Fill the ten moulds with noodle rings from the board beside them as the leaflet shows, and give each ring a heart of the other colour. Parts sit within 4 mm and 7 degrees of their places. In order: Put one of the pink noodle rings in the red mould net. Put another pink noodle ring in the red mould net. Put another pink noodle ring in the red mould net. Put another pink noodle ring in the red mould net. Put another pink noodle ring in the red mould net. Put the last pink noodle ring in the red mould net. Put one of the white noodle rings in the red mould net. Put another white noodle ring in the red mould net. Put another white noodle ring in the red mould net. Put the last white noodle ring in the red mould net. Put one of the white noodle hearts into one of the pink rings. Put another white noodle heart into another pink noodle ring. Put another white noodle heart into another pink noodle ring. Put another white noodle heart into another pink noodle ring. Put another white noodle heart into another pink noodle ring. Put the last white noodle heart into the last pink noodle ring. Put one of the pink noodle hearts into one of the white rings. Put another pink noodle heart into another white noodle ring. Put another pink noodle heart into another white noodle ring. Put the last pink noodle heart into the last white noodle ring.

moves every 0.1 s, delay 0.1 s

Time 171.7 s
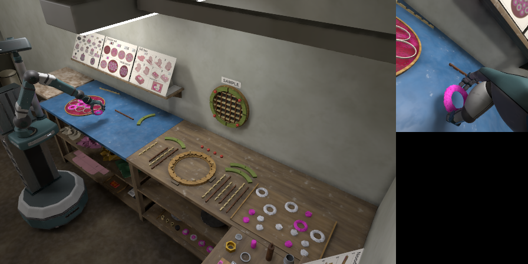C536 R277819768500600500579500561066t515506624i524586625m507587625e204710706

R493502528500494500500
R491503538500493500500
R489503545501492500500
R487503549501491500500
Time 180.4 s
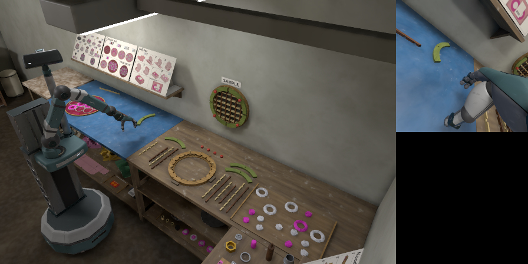C536 R363819700500600500581500558081t515499624i524595625m507594625e289709639

B574500498
B575500498
B576500497
B576499497
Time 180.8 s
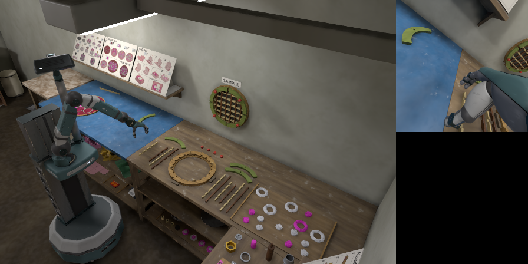C536 R389819680500600500582500557081t515499624i524595625m507594625e315709619

B576500497
B576500499
B576500498
B575500497
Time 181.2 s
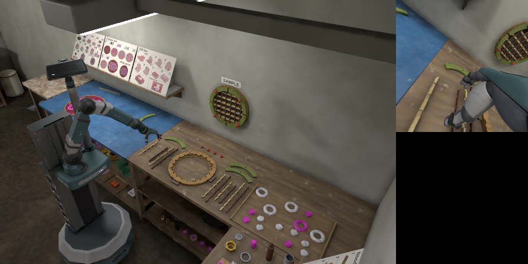C536 R419819655500600500582500557081t515499624i524595625m507594625e341709598

B574500498
R500499500500500500500 B574500498
B573500498
R500500500 B571500497
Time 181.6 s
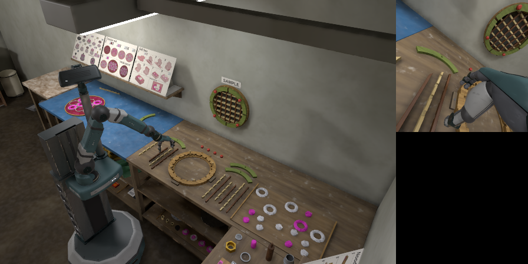C536 R441819637500600500583500556081t515499624i524595625m507594625e367709577

B569500497
B567500498
B566500498
B563499498
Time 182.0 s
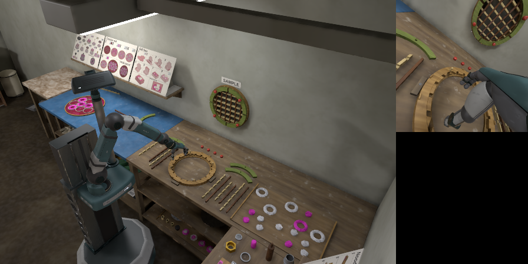C536 R465819618500600500583500556081t515499624i524595625m507594625e390709559

B560499498
B558500500
B556500500
B553500498
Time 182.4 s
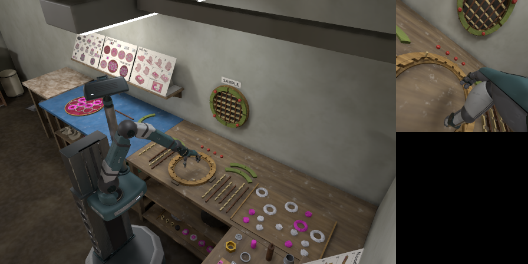C536 R488819598500600500583500555081t515499624i524595625m507594625e409709542

B549500498
B545500499
B542500499
B539500499
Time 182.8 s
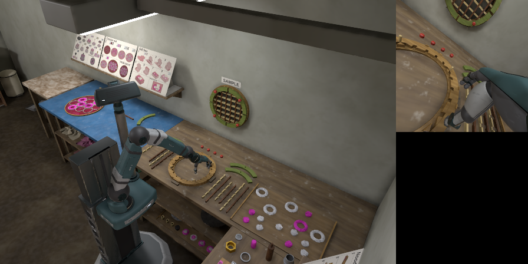C536 R502819587500600500584500555081t515499624i524595625m507594625e425709529

B536500499
B532500499
B528500499
B524500499
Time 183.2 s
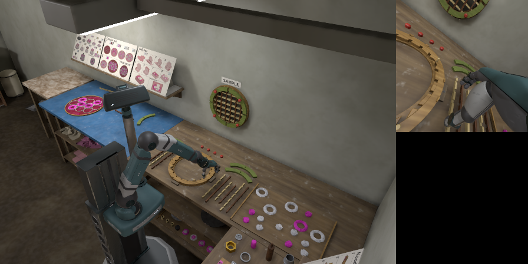C536 R515819576500600500584500555081t515499624i524595625m507594625e436709520

B520500499
B515500499
B511500500
B507500500
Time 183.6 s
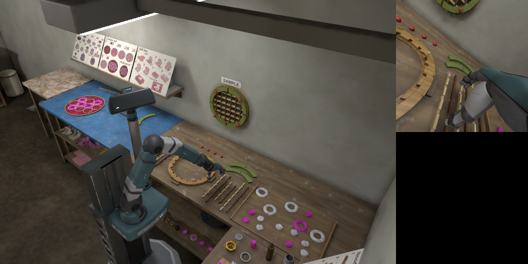C536 R520819571500600500584500554081t515499624i524595625m507594625e441709515

B504500500
hold
hold
hold
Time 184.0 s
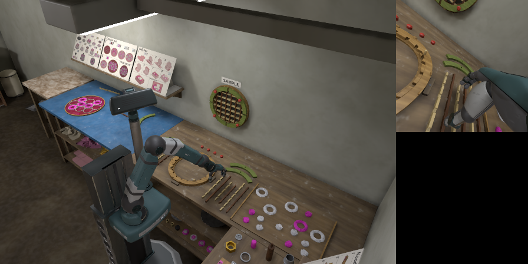C536 R521819570500600500584500554081t515499624i524595625m507594625e442709515

B507500501
B520500504
B536500508
B547500510
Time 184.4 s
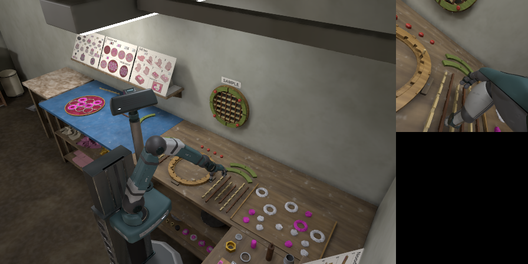C536 R525819567500600500584500555081t515499624i524595625m507594625e448709510

B553501512
B553501512
B546500509
B534500506
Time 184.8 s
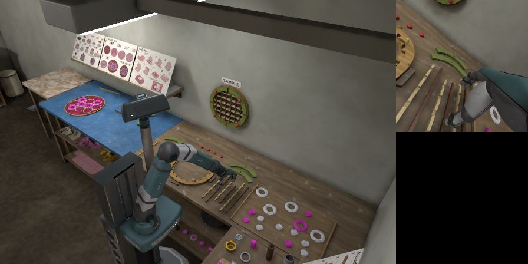C536 R540819558500600500582500558081t515499624i524595625m507594625e465709498

B518500505
hold
hold
hold
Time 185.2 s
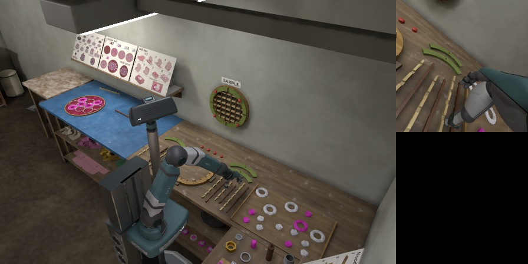C536 R544819555500600500581500559081t515499624i524595625m507594625e469709495

hold
R504500497500501500500
R510500493500503500500
R518501486500505500500
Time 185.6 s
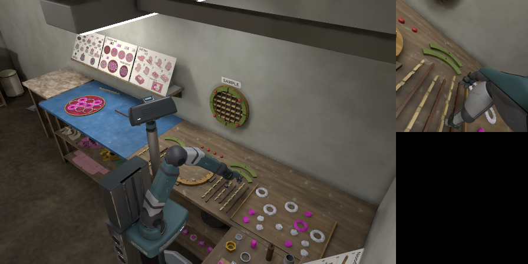C536 R547819553500600500582500557081t515499624i524595625m507594625e469710495

R526502480500506500500
R533503474500508500500
R540502469500509500500
R543502467500509500500
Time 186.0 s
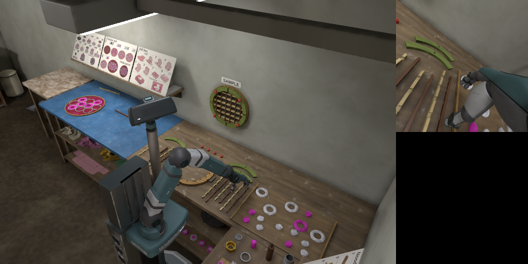C536 R558820545500600500587500549081t515499624i524595625m507594625e476713494

R544502466500509500500
R544503465500509500500
R544503464500509499500
R544502465500508499500
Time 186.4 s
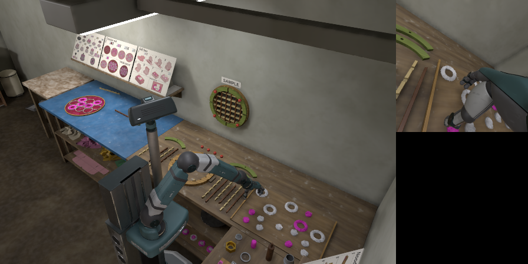C536 R577821532499600500593501536081t515499624i524595625m507594625e486718491

R543502465500508499500
R543503465500508499500
R544503465500507499500
R544503465500507500500
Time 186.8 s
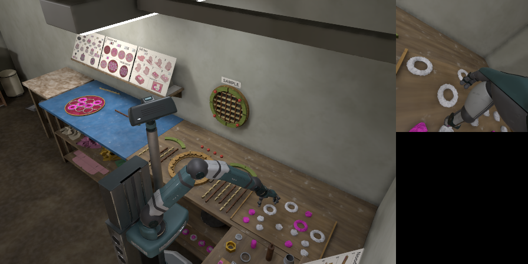C536 R599822516500600500597500524081t515499624i524595625m507594625e497727487

R543502465500506500500
R543503466500506499500
R543504466500506499500
R542505467500506499500
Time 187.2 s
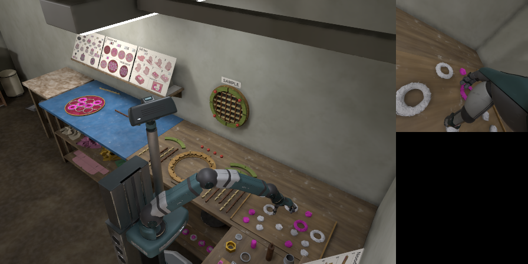C536 R615823504499600500599501515081t515499624i524595625m507594625e508740482

R539505469500505499500
R532506474500504499500
R525508480500503499500
R517508487
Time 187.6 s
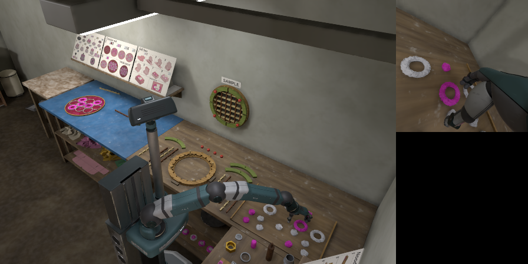C536 R631826492499600500600501508081t515499624i524595625m507594625e517758478

R510507492500501499500
R504504497
R501501499
hold
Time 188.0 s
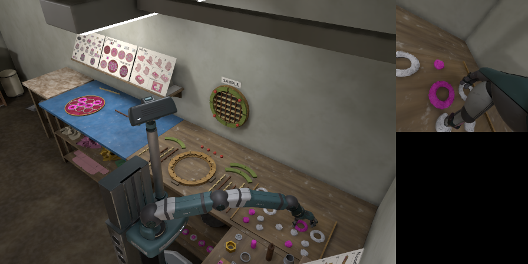C536 R635828489500600500600500507081t515499624i524595625m507594625e519764478

hold
R500501503
R501503507500499500500
R502506510500498500500
R503508512500498500500
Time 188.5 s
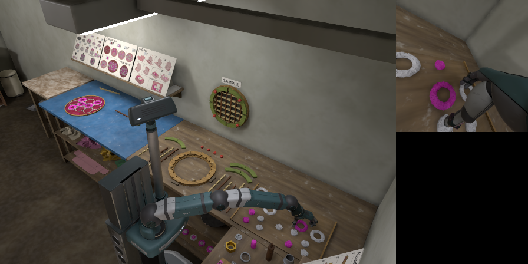C536 R635829491500600500600500508081t515499624i524595625m507594625e519766479

R502512513500498500500
R502515512
R502515509500499500500
R501512505
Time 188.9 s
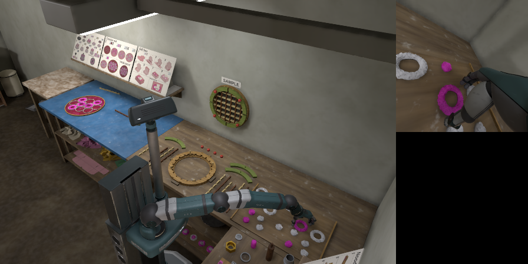C536 R636836497499600500599501510081t515499624i524595625m507594625e520774481

R500509502
R500505501
R501502501
hold
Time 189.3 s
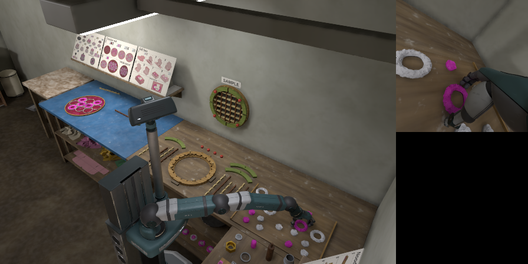C536 R636838497499600500599500510081t515499624i524595625m507594625e521776481

hold
Rt500506500i500494500m499495500
hold
Ri500494500m500495500
Rt500505500i500494500m500495500
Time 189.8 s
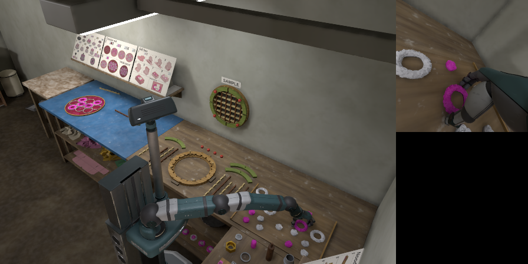C536 R636838497500600500599500511072t515503624i524589625m506590625e521776481

Rt500502500i500498500m500499500
Rt500507500i499497500m500498500
Rt500511501i499496501m500496500
Rt500512501i499495501
R499499500t501512500i500493500m500494500
R499495500
R499489500
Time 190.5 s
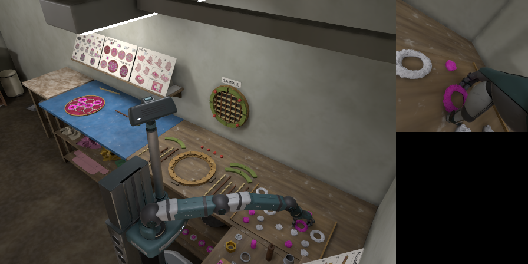C536 R636838497499600500599501511067t515506625i524588626m506589625e520775481

R495480503500499499500
R488474507
R476474515500497500500
R465479521500496501500
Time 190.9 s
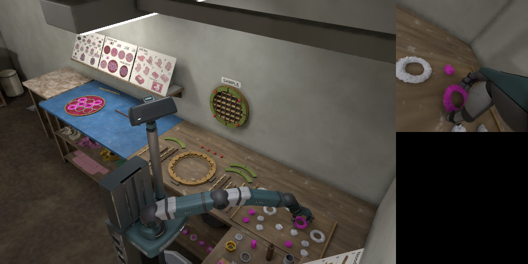C536 R631828501501600500599499513066t516507625i524587625m506588625e516757482

R458484525500495501500
R455489527500495501500
R454494528500495501500
R455496528500494501500
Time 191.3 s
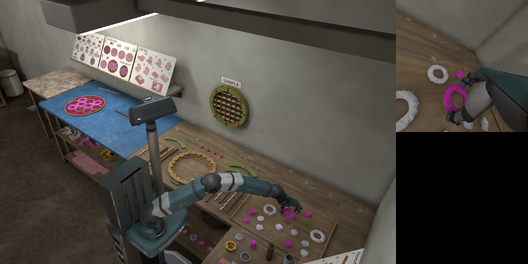C536 R614823510501600500598499519066t516507625i524587625m506588625e504735486

R454497529500494501500
R454497529500494501500
R455497529500494501500
R455498529500493501500
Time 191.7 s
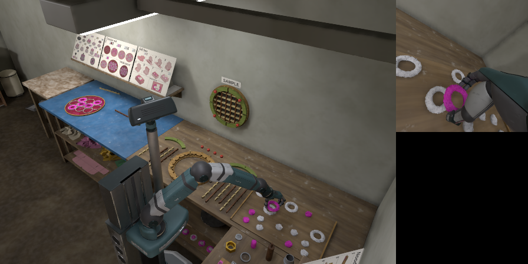C536 R592821523501600500596499529066t516507625i524587625m506588625e493723489

R455498529500493501500
R454497530500492501500
R454497530500492501500
R455497529500492501500
